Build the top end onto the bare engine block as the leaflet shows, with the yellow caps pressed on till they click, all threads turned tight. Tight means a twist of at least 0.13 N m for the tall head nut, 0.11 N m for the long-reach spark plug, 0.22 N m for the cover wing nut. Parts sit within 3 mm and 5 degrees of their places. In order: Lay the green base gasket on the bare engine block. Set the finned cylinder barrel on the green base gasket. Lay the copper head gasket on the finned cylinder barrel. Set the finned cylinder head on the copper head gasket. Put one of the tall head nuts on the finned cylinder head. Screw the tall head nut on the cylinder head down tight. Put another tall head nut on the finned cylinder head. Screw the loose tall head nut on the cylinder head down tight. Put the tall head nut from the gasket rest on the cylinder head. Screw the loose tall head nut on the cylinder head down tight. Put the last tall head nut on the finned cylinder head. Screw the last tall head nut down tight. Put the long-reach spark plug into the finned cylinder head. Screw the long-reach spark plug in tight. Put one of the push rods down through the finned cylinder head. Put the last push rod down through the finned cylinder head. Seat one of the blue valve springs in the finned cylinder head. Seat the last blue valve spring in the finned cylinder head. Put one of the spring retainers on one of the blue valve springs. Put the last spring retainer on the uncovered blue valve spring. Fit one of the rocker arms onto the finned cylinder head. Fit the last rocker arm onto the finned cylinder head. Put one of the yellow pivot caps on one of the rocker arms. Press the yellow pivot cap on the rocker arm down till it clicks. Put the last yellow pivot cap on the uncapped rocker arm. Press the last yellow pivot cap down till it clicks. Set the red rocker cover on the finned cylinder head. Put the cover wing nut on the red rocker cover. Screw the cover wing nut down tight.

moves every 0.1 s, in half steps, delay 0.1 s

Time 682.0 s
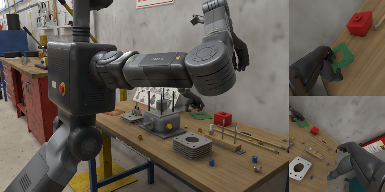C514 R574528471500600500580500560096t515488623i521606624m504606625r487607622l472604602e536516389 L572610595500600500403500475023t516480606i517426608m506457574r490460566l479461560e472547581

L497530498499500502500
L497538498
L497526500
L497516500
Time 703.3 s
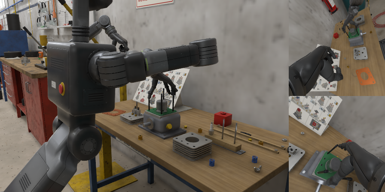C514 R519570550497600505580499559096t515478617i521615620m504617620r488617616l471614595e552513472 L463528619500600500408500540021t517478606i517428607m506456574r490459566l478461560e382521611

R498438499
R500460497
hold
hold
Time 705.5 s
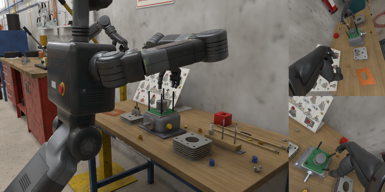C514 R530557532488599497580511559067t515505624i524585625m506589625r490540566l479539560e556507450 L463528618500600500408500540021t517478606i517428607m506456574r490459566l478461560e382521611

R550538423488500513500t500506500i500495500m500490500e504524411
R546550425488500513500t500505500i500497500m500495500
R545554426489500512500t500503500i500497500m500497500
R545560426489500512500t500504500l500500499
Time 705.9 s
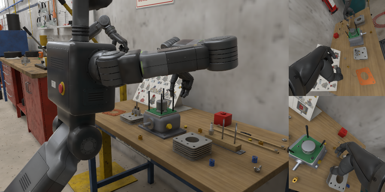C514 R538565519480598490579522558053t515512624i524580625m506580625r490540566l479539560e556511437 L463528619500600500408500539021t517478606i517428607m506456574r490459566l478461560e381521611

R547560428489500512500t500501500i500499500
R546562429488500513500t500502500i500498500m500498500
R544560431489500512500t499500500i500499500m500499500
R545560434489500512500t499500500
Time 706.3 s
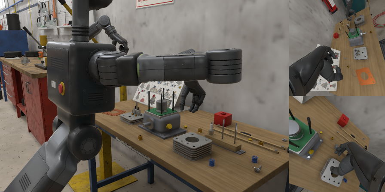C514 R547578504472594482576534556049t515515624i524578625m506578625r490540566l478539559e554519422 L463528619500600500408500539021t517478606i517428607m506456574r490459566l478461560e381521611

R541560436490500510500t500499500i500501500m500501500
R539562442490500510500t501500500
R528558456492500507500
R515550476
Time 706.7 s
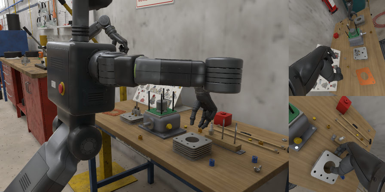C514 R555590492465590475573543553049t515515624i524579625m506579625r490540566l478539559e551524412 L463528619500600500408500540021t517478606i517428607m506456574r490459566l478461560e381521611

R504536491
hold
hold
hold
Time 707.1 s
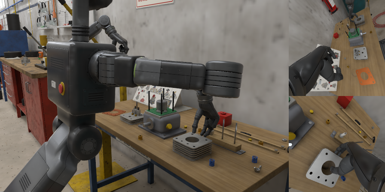C514 R556597490464590475573544553049t515515624i524579625m506579625r490540566l478539559e550527411 L463528619500600500408500540021t517478606i517428607m506456574r490459566l478461560e381521611

hold
hold
hold
hold
R500498500
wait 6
R500522500500498500500e504498508
R502544501498496499500e506508515
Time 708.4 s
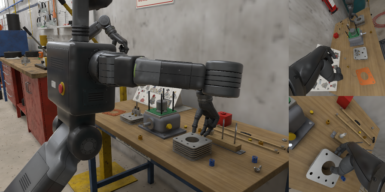C514 R556597490464590475573544553049t515515624i524579625m506579625r490540566l478539559e551527411 L463528619500600500408500540021t517478606i517428607m506456574r490459566l478461560e381521611

R502552501
R502542501500498500500
R501526498
R500508497
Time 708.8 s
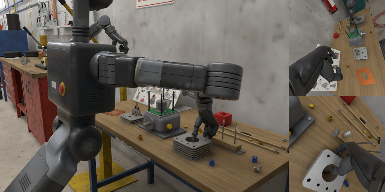C514 R557606491465590473572544554049t515515624i524579625m506579625r490540566l478539559e552529414 L463528619500600500408500540021t517478606i517428607m506456574r490459566l478461560e382521611

hold
Rt500503500i500497500m500497500
Rt500505500i500495500m500495500
Ri500495500m500495500
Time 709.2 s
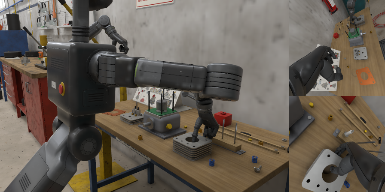C514 R557607490465590473572544554047t516516624i524578625m506578625r490540566l478539559e552529414 L463528619500600500408500540021t517478606i517428607m506456574r490459566l478461560e382521611

Rt499504500i500495500m500495500
Rt499504500i500495500m500495500
Rt500504500i500501500m500500499
Rt500504500i500501500m500501500
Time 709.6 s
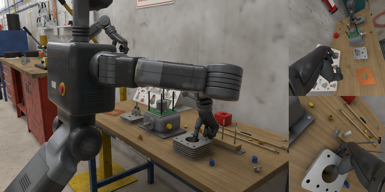C514 R557607491465590473572544554037t515521624i524573626m506573626r490540566l478539559e552529414 L463528619500600500408500540021t517478606i517428607m506456574r490459566l478461560e382521611

Rt500504500
Rt500501500
Rt501515496i499491498m500491497r500500499l501500499
Rt503531489i498482496m499483494r500500497l501501498
Rt505542480i497476493m499477491l501501497
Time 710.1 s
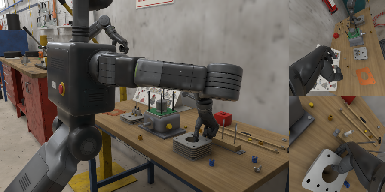C514 R557607490465590473572544554033t515525624i524573625m506573625r490540565l479539559e552529414 L463528619500600500408500540021t517478606i517428607m506456574r490459566l478461560e382521611

Rt505541481r500500497
Rt505541481i498477493m499477491r500500497l500500498
Rr500500497l500500498
Rr500500497l500500498
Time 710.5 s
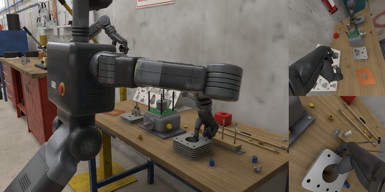C514 R556607490466590474572543554031t515527624i524572625m506573625r490540561l479540556e551529413 L463528619500600500408500540021t517478606i517428607m506456574r490459566l478461560e382521611

hold
Rr500501497l500501498
R500496500
R500490500
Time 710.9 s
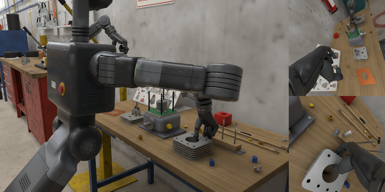C514 R556607490466591474572542555031t515527624i524572625m506573625r490540558l478540553e551529413 L463528619500600500408500540021t517478606i517428607m506456574r490459566l478461560e382521611

R500482500r500501499l500501498
R500474500
R500466500
R500464500r500501499
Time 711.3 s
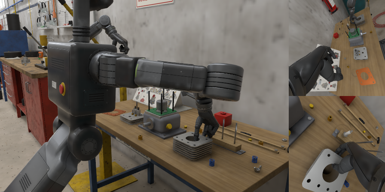C514 R557605490466590474572543554030t515528624i524573625m506573625r490541557l478542551e551529413 L464528619500600500408500540021t517478606i517428607m506456574r490459566l478461560e382521611

R499442504496506505500
R494418511496516505500
R491402518498526503500
R488410519498534503500
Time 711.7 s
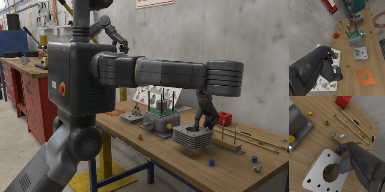C514 R556594491464590477576543549030t515528624i524572625m506573625r490542556l478542551e551526412 L463528618500600500408500540021t517478606i517428607m506456574r490459566l478461560e381521611

R487418520498538503500
R486422519498538503500e509472524
R486424519498538503500e508466526
R487426518498538503500e508470523
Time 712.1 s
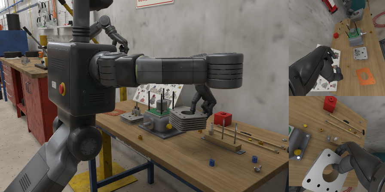C514 R553579496459590487586543528030t515528624i524573625m506573625r490542556l478542551e552521415 L463528619500600500408500540021t517478606i517428607m506456574r490459566l478461560e382521611

R486424519499538502500e507468530
R486428519498538503500e507468530
R486424522500538503500e506466532
R483432522499538504500e506470535
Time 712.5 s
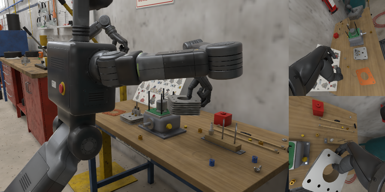C514 R550565500458591498591542504030t515528624i524572625m506573625r490542556l478542551e553515420 L463527619500600500408500540021t517478606i517428607m506456574r490459566l478461560e381521611

R480438527499538504500e507472540
R478444533500538503500e504468548
R471454538500538503500e504468555
R468464543499538504500t504538482i497476493r499501499e504474558
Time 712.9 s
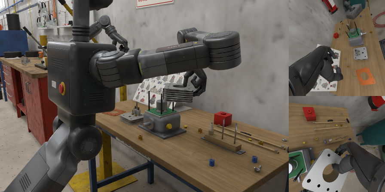C514 R546555507459591509588542479030t515528624i524572625m506573625r490542556l478542551e555509429 L463528619500600500408500540021t517478606i517428607m506456574r490459566l478461560e381521611

R464470548500538503500e502476564
R463474552502538504500e497470568
R460478553502538504500e490458563
R462478554502538504500e485456566
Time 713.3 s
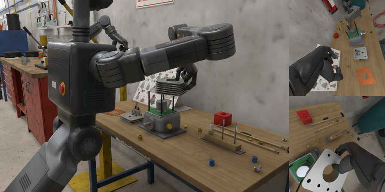C514 R539551518463591519580542456030t515528624i524572625m505573625r490543556l478542551e555503442 L463528619500600500408500540021t517478606i517428607m506456574r490459566l478461560e381521611

R460480553500538503500e484466568
R460478553503540502500e483476570
R463484550503536502500e484484561
R468488543503534502500e486490552
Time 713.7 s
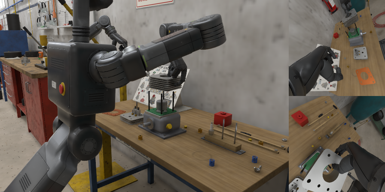C514 R530549532471591529563541434030t515528624i524572625m505573625r490543556l478542551e551495460 L463528619500600500408500539021t517478606i517428607m506456574r490459566l478461560e381521611

R476502532503526502500e491500538
R486518515e499512522
R496520502505504504500e504514505
R501508496e504506495
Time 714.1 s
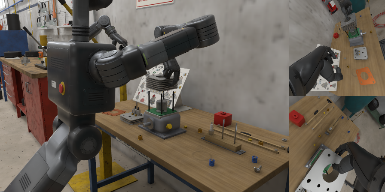C514 R527553537475591532555541427030t515528624i524572625m505573625r490543556l478542551e550496467 L463528619500600500408500539021t517478606i517428607m506456574r490459566l478461560e381521611

R501492496e501500496
R498488496503500502500e501498496
R498490496505500504500e501500496
Re502500494
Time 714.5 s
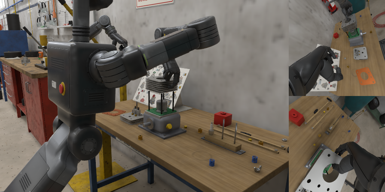C514 R527553537475591532555541427030t515528624i524572625m505573625r490543556l478542551e550496467 L463528619500600500408500540021t517478606i517428607m506456574r490459566l478461560e381521611

hold
R501488496
R501488496506500502500
hold
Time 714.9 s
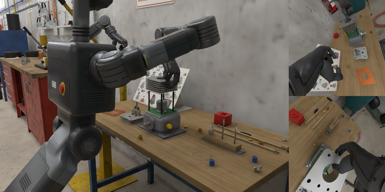C514 R527553537474591533554542427030t515528624i524572625m505573625r490543556l478542551e550496466 L463528619500600500408500540021t517478606i517428607m506456574r490459566l478461560e381521611

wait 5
R499490494
hold
R499490494
hold
hold
R500492497499500502500
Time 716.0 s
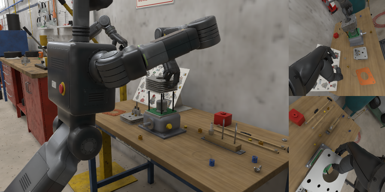C514 R527553537474591533555542428030t515528624i524572625m505573625r490543556l478542551e550496466 L463528619500600500408500540021t517478606i517428607m506456574r490459566l478461560e381521611

R500496497496500499500
R500498497
R501498496
R501498496
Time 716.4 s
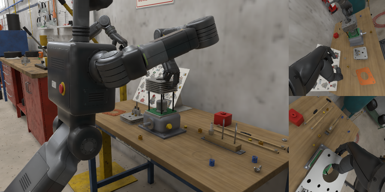C514 R527555537476592530555539426030t515528624i524572625m505573625r490543556l478542551e549496468 L463528619500600500408500540021t517478606i517428607m506456574r490459566l478461560e381521611

R501504496
R501520496
R500536497
R498544496
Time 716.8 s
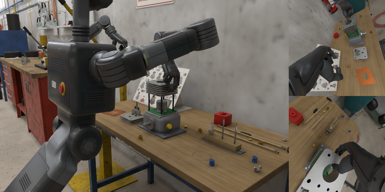C514 R527559537476592530555539426030t515528624i524572625m505573625r490543556l478542551e550498468 L463528619500600500408500540021t517478606i517428607m506456574r490459566l478461560e381521611

R498544496
R499544494
R498542496
R498536496
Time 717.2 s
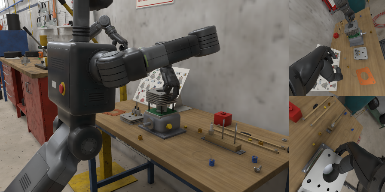C514 R527570537476592530555539426030t515528624i524572625m505573625r490543556l478542551e551504469 L463528619500600500408500540021t517478606i517428607m506456574r490459566l478461560e381521611

R498526496
R498510496e498506506
Re498498503
hold
